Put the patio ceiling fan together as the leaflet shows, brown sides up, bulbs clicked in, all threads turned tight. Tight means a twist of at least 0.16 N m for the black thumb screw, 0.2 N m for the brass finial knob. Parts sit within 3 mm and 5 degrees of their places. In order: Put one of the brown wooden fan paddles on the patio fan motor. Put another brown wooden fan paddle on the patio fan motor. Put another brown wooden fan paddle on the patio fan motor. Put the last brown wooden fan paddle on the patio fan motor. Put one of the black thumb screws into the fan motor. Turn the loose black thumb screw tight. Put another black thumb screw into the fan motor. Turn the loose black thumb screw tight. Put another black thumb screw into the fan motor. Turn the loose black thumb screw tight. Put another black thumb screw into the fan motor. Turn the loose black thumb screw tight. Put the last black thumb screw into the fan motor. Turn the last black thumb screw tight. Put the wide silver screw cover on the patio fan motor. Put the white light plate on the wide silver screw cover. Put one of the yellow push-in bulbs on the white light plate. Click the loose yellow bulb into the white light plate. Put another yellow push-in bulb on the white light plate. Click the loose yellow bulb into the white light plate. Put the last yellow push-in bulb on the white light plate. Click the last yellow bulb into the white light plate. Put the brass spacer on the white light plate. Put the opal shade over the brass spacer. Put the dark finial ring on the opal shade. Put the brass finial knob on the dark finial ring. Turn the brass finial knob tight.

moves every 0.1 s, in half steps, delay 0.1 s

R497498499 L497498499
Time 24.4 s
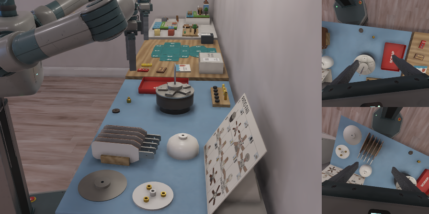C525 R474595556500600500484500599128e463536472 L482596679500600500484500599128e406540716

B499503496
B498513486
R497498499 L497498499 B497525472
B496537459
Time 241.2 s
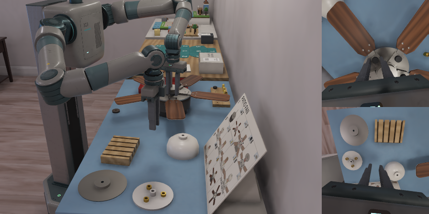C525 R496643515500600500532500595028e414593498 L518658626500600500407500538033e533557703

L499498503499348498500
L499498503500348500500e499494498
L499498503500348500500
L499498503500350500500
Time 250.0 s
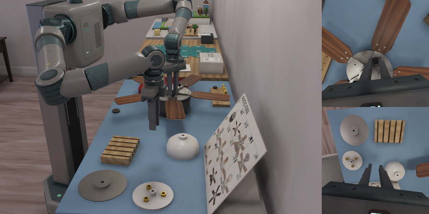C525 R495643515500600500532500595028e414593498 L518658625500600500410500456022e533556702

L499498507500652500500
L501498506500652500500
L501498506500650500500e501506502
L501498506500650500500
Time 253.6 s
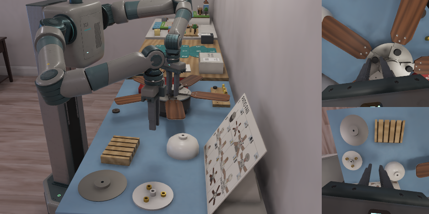C525 R496643515500600500532500595028e414594498 L518658626500600501423500564033e533557703

L498498501499356498500e499496494
L499498503498354501500
L499498503498354501500
L499498503500354500500e499492498
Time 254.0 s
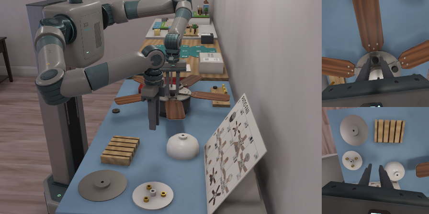C525 R496643515500600500532500595028e414593498 L518657626500600500401500488033e533556702

L499498503500362500500
L499498503500402500500
L499498503500452500467
L499498503500524500500
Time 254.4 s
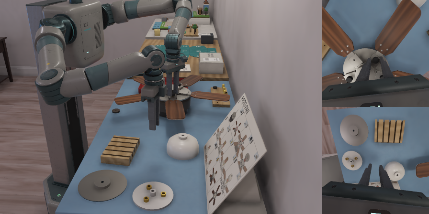C525 R496643515500600500532500595028e414593498 L518657626500600500431500427028e532555702

L500498504500582500500
L500498504499620498500e501506502
L500498504499638498500
L500498504499644498500
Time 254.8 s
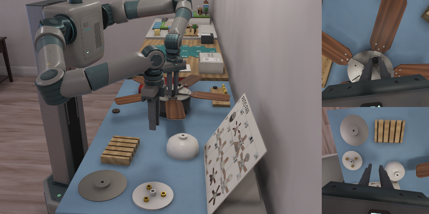C525 R496643515500600500532500595028e414593498 L518657626500600500408500462021e533556703

L500498504500646500500e501506497
L500498504502646499500
L500498504502646499500
L500498504499646498500
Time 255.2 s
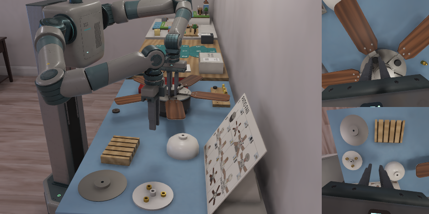C525 R496643515500600500532500595028e414593498 L518658626500600500409500541021e533557703

L500498504499646498500e501508502
L500498504499646498500
L500498504499646498500
L500498504499646498500e500506496
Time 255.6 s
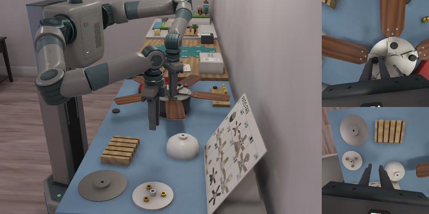C525 R496643515500600500532500595028e414593498 L518658626500600500468500595021e533558703

L500498504499646498500
L500498504499646498500
L500498504500646500500
L500498504500646500500e500502500
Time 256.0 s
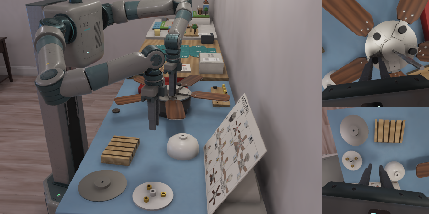C525 R495643515500600500532500595028e414593498 L518658626500600500546500589021e533559704

L500498504500648500500
L500498504500650500500
L500500504502642499500
L500500504501604497500
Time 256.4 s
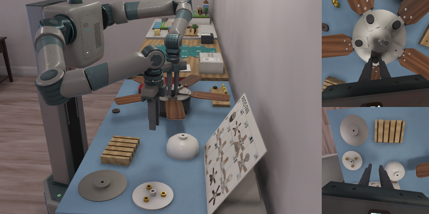C525 R495643515500600500532500595028e414594498 L518657626499600500596501528023e533559704

L500500504499560498500
hold
hold
hold
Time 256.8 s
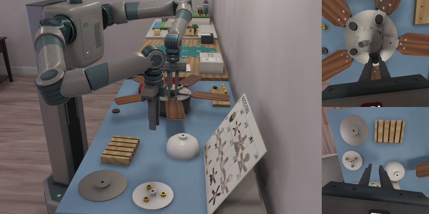C525 R496643515500600500532500595028e414594498 L518657626500600500600500495023e533560704

hold
R479510492500506500500 L499500503500504500515
R456524481500514500500
R426542464500524500500
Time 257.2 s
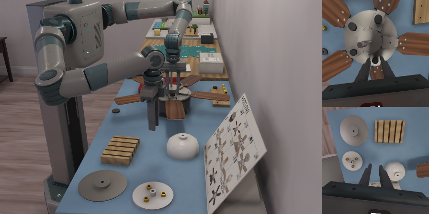C525 R494644514500600500533500594028e414594498 L518658626500600500600500493038e533560704

R402556451500532500520 L498492501
R385566444500538500500 L504468505500498500500e497480499
R379570440500540500526 L519444509500490500500e496464511
R377570441500540500500 L560440525500466500500e497464537
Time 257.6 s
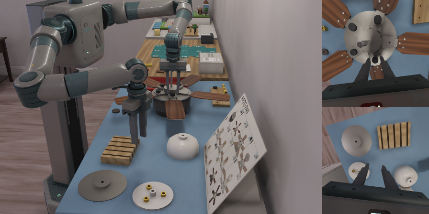C525 R479653506500600500550500587063e398594495 L518655626500600500600500493038e533559704

R377570441500540500513 L602454543500440500500e499478554
R380570442500538500500 L633476561500418500500e500494566
R385566444500538500500 L645494573500408500500e500506566
R402556451498532501500 L644508585500404500500e500516566
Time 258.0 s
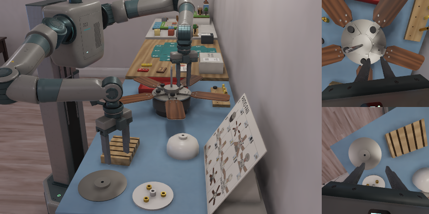C525 R459665495500600501568500573079e377590494 L534648633499600500596501527038e533554712

R425542462498524501500 L638516592500402500500e499518563
R454524477497514499500 L629520601501400497500
L620524609501400497500
L611528618501400497500
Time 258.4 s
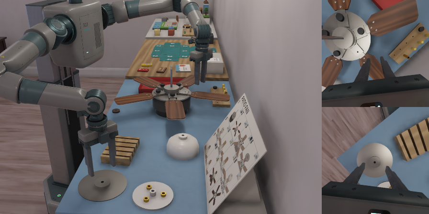C525 R448673489500600500577500564079e365585495 L557651647499600500567501574038e532557724

L602530627499402498500
L593532636500402500500e489522567
L583534642500402500500e486518569
L572536648502402499500
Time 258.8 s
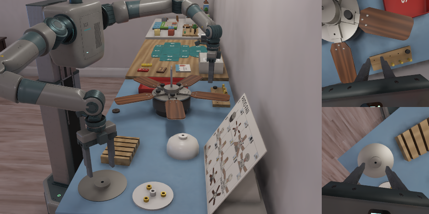C525 R447673489500600499577500563079e364584495 L573656668499600499517501598038e531561735

L561538653502404499500
L551538655501406497500
L541540653501412497500
L528536630501428497500
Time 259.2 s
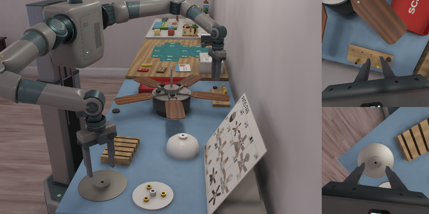C525 R447673489500600499577500564079e364584495 L583663693500600500464500593038e528564748

L518530600500446500500
L508520560500468500500
hold
hold
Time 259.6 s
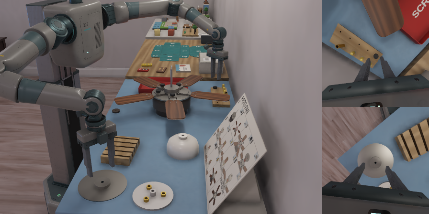C525 R447673489500600499577500564079e364584495 L586668708500600500438500578038e524568757

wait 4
R498498501
hold
hold
R496520502503502501500 L498520501500498500500e507506486
R496542502 L498542501
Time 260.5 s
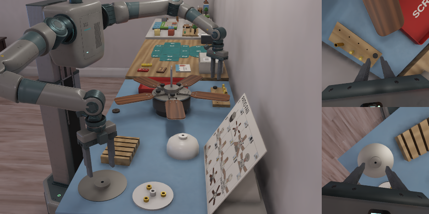C525 R447673489500600499577500564079e364584495 L586668709500600500437500578038e524568757

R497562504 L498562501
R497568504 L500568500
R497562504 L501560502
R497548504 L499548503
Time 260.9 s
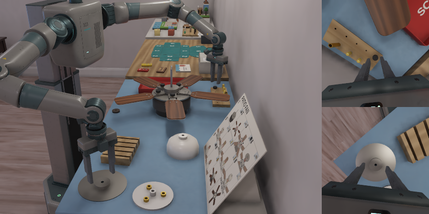C525 R447681489499600501578500563079e366588495 L587676708500600500436500577038e525571755

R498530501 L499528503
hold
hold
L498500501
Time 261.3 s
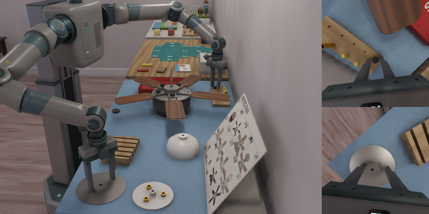C525 R447688489499600500578500563079e367590495 L587682709500600500436500577038e526575753

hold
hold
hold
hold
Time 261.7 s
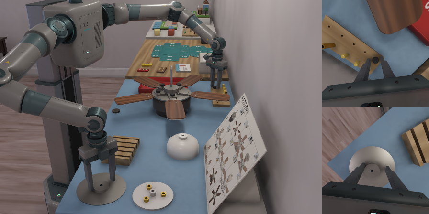C525 R447688489499600500578500563079e367590495 L587683709500600500436500577038e526575753

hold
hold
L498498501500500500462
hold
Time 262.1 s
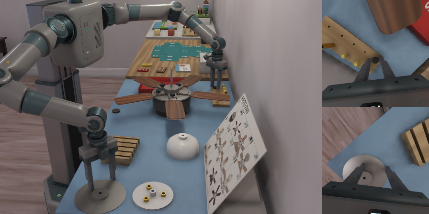C525 R447688489500600501578500563079e367590495 L587683709500600500436500577038e526575753

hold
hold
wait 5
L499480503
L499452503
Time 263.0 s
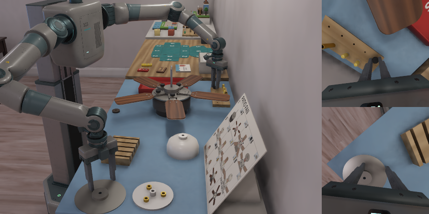C525 R447688489500600501578500563079e367590495 L587683708500600500436500577023e526575753

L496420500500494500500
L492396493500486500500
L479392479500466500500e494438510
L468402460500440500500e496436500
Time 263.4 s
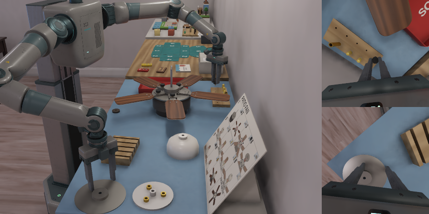C525 R447688489500600501578500563079e367590495 L586672708500600500434500575023e524570756

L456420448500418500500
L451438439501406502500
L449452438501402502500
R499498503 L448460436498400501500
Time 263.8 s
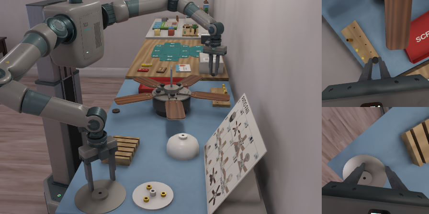C525 R447688489500600501578500563079e367590495 L581658701501600500410500544023e524560757

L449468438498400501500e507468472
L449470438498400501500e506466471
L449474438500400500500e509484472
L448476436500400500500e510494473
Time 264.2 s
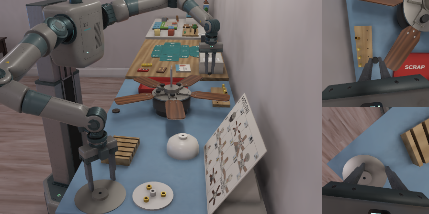C525 R447688489500600501578500563079e367590495 L573653690500600500401500489023e524554753

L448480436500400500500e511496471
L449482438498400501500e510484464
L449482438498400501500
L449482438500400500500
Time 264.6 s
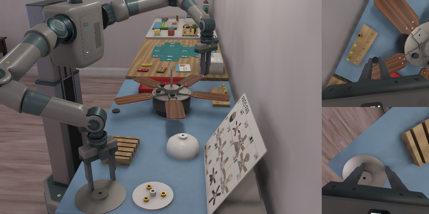C525 R447688489500600501578500563079e367590495 L564649679500600500422500438023e525552749

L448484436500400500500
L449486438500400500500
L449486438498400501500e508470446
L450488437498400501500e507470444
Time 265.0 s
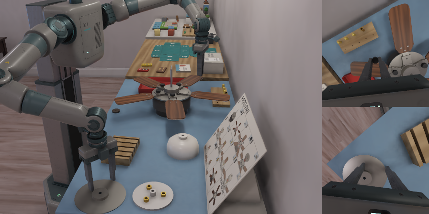C525 R447688489500600501578500563079e367590495 L556647668500600501467501406023e527548742

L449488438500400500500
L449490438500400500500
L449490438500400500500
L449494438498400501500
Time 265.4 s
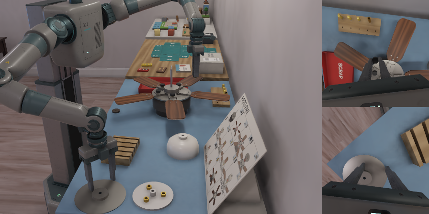C525 R447688489500600501578500563079e367590495 L548645657500600500523500403023e528542733

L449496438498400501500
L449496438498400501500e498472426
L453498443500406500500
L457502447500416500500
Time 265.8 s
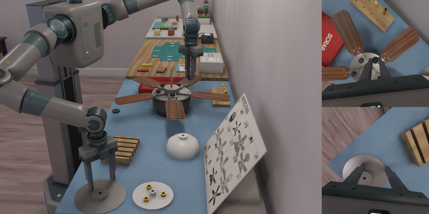C525 R447688489500600501578500563079e367590495 L540644647500600500571500430023e528538722

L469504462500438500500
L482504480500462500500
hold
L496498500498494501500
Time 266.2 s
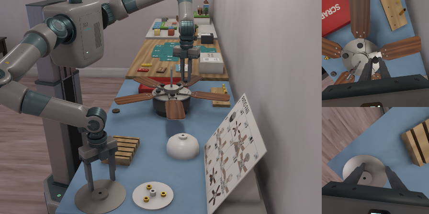C525 R447688489500600501578500563079e367590495 L535645639500600500593500462023e528535713

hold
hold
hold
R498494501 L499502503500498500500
